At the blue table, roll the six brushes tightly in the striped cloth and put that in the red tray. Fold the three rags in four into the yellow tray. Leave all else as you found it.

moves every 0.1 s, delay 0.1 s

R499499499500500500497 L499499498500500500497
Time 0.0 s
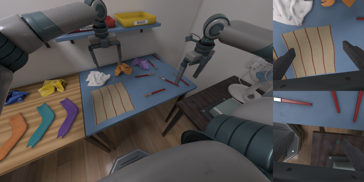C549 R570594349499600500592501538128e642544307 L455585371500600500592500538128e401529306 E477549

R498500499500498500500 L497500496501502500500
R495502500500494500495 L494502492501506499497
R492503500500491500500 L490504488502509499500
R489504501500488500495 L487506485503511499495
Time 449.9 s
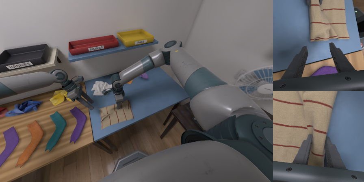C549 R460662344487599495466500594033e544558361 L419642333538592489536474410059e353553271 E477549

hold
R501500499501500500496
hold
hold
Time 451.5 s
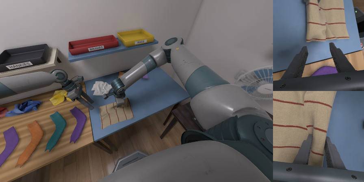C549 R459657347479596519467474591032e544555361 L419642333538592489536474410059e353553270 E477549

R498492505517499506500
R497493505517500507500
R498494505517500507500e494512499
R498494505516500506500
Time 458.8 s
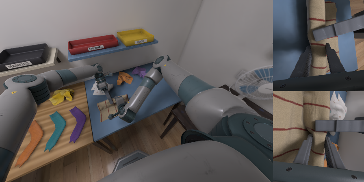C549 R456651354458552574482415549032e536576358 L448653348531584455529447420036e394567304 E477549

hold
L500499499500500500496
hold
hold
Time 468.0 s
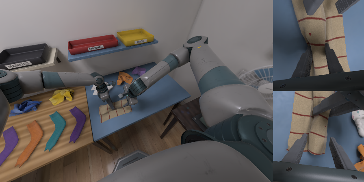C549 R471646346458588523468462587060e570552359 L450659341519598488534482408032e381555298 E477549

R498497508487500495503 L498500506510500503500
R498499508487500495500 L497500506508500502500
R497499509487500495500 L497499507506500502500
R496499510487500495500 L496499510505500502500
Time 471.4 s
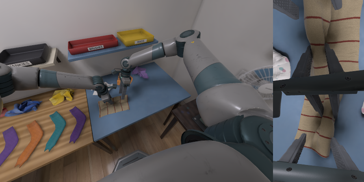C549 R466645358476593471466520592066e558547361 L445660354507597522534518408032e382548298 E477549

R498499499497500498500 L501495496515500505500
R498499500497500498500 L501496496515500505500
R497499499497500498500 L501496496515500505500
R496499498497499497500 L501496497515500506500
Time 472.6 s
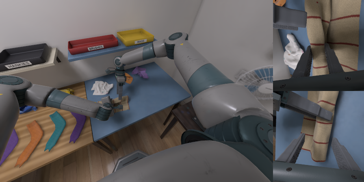C549 R462645357488592462467532589072e545550361 L446656352488567573523573436032e383565298 E477549

R495499496499499497500 L501496496512500504500e499533492
R496499497499499498500 L501496497509500503500
L500498498506500502500
R499499499500500499500
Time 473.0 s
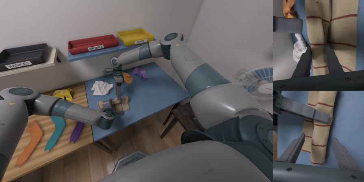C549 R460645356492591460468535588072e541550361 L447655351485555582519583448032e383576296 E477549

R500499499
hold
hold
R501496497 L501496497
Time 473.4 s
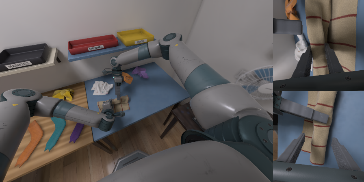C549 R460645356493591460468536588072e540550361 L447655350484553584519585450032e384578296 E477549

R502493496501500500500 L502493496
R503490495 L502490494
R503489493501500501500 L502488493
R503488492501500501500e503490500 L503488492
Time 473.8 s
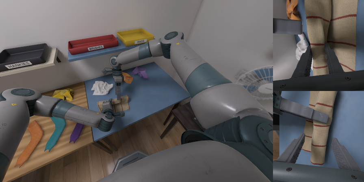C549 R460643355493592461468535588072e541549361 L447652349484553584518585450032e383577296 E477549

R503487492 L503488492
R503487493502500500500 L502488492
R503489493 L502488492
R503490494 L502489494
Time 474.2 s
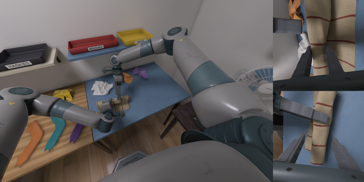C549 R461639352492592463468533589072e543544361 L448648347484553584518585450032e383575296 E477549

R503492495 L502491495
hold
hold
hold
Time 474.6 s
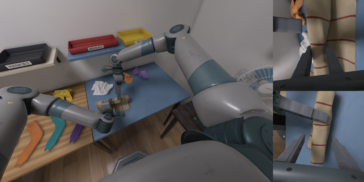C549 R462637351492593463468533589072e545542361 L448646345484553584518585450032e383574297 E477549

R500499499501500501500
hold
R502498499 L500500500497500499500e499492501
R504498500501500502500 L499501501493500498500
R505498500502501503500 L499501502489500496500
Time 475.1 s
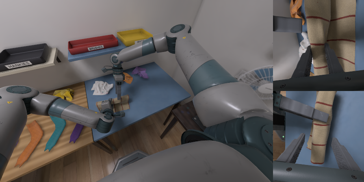C549 R462637351491593464467532589072e545542361 L448646346485554583519584448032e383574297 E477549

R507497501502501504497 L499502502487500495500
R508497501502501505500 L499501503485500494500
R508497501502501505500 L499502503484500494500
R508498501503501505500 L499501502484500494500
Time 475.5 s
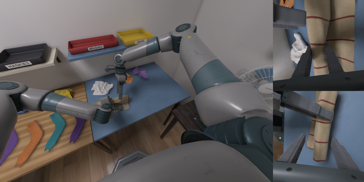C549 R465636352486593466467527590069e551541361 L448647347488568572524572435032e380567296 E477549

R507498500503501504497 L499502501484500494500e490476496
R506498500503501504500 L499501500484500494500
R505498499504500503500 L500501498485500494500
R505500498505500502500 L501502496486500494500
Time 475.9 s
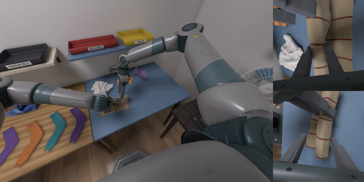C549 R467636352480593470467522592066e557541360 L447648348494582557529556422032e376559294 E477549

R504500497505500502500 L502502494487500495500
R504502496505500502500e504495499 L503503493487500495500
R504502495505500502496e503495499 L504504492488500495500
R504503494505500502500e502495499 L504506491488500495500
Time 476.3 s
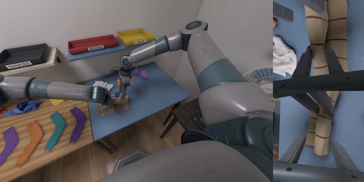C549 R469636352478595476466516593066e561539360 L448650346499591542532540414032e375555294 E477549

R504503493505500502500 L503506490489500495500
R503504492505500502500 L503506490489500496500
R503505491505500501500 L503506489489500496500
R503506490504500501500 L503506489490500496500
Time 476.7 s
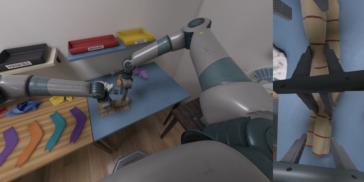C549 R470638349475595482466509594062e562536359 L449652343505596528534525409032e375554293 E477549

R502507490504500501496 L504507488490500496500
R502507489503500501500 L504507489491500497500
R502508489503500501500 L504508489492500497500e503505502
R503509490503500501500 L503508490493500497500e503504502
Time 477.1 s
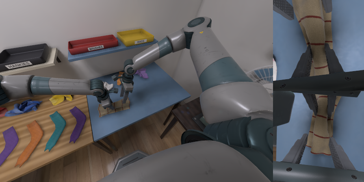C549 R471641346474596486466504594058e562536359 L451655339509598516534512407032e375555294 E477549

R503510491 L503508490494500497500e502507501
R502510491502500500500 L503507491495500498500
R502511492502500500500e498511502 L503507492495500498500
R502510493502500500500e501514502 L502506493496501499500
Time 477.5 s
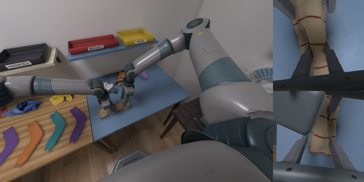C549 R472644343474596489466501594058e562537359 L452658336512599509535504406032e375556294 E477549

R502508495502500500500e503515502 L501505495497500499500
R502505496e501511501 L501504496
Re499506500
hold
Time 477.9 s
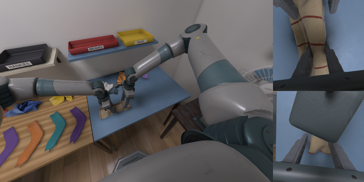C549 R472648342474596491466500594058e563541360 L452660335513599505535500406032e375558294 E477549

hold
hold
hold
hold
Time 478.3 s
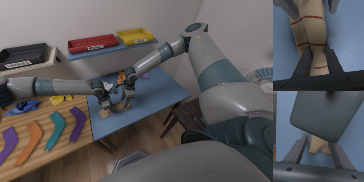C549 R473647342474596491466499594058e563541360 L452659335513599505535500406032e375558294 E477549

hold
hold
hold
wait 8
R499503499500500499497
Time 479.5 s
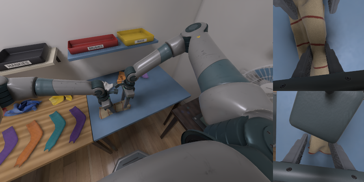C549 R472647342474596491466500594058e563541360 L452659335513599505535500406032e375558294 E477549

R499507498
R498512498
R498515498501500499500
R498517497
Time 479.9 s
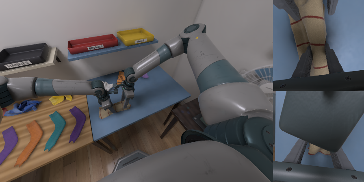C549 R472649342475596491466500594055e561542360 L452659335513599505535500406032e375558294 E477549

R497517497501500499500
R497516497501500499500
R498514498
R498510498501500499500
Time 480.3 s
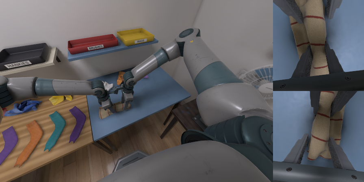C549 R471656341476597492466500594055e558546361 L452659335513599505535500406032e375558294 E477549

R499507499
hold
R500501499
hold
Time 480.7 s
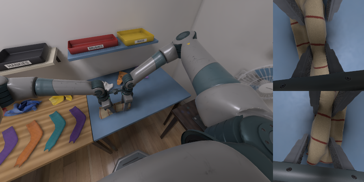C549 R471659341477597492466499594055e556549361 L452659335513599505535500406032e375558294 E477549

R500500499500500500496
hold
R500499499500500500496
hold
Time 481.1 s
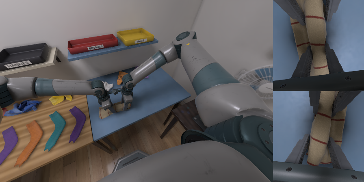C549 R471659341477597492466499594046e556549361 L452659335513599505535500406032e375558294 E477549

R500499499500500500496
hold
R500499499500500500496
hold
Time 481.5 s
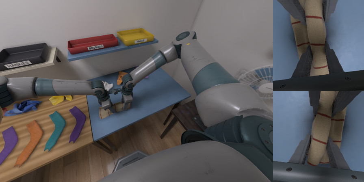C549 R471659341477597492466499594039e556549361 L452659335513599505535500406032e375558294 E477549

R500499498500500500496
hold
R501499498500500500496 L500499499500500500500
hold
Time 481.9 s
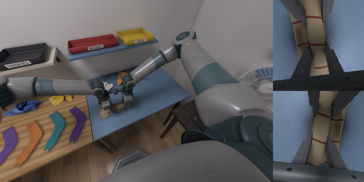C549 R471659341477597492466499594033e556549361 L453659334513599505534500406032e375558294 E477549

R501499498500500500496
hold
R499499499500499500496
hold
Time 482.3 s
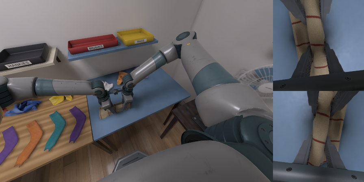C549 R471659341477597492466499594031e556549362 L453659334514599504534499406032e375558294 E477549

hold
R500499500500500500500
hold
hold
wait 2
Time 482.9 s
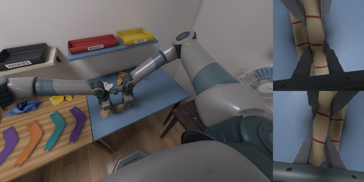C549 R471659341477597492466500594031e556549361 L453659334514599504534499406032e375558294 E477549

L498499502501500501514
L498499501501500501519
L497499499
L496498495501500500503
L491498493
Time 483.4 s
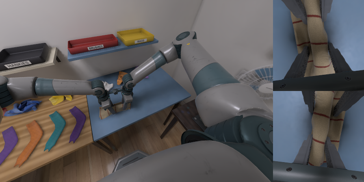C549 R471659341477597492466500594031e556549361 L452659334513599504534500406051e375558294 E477549

L487498492
L484499492
L484499492
L485499493
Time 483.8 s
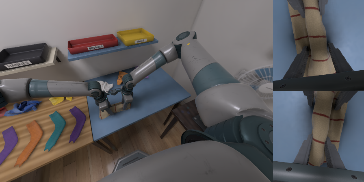C549 R471659341477597492466500594031e556549361 L448659332513599505534500406054e371557291 E477549

L488499494500500500503e492497493
L493499496
hold
L500500499500500500497
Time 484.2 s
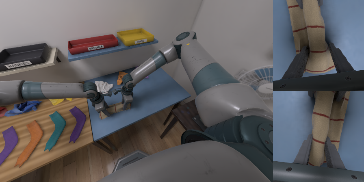C549 R471660341477597492466500594031e556549361 L444660330513599505534500406057e368557288 E477549

hold
L500499499
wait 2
R500499499
L501499499500500500503
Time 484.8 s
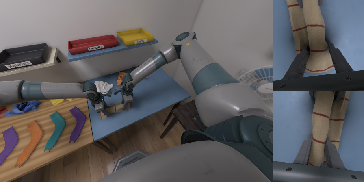C549 R471660341477597492466500594031e556549361 L443660330513599505534500406054e368557288 E477549

hold
hold
L500499499500500500497
L499499500500500500496
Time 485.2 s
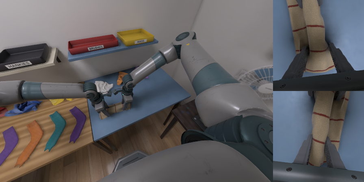C549 R471660341477597492466500594031e556549361 L444660330513599505534500406057e368557288 E477549

L499499502500500500496
L499499502
L500499501500500500496
hold
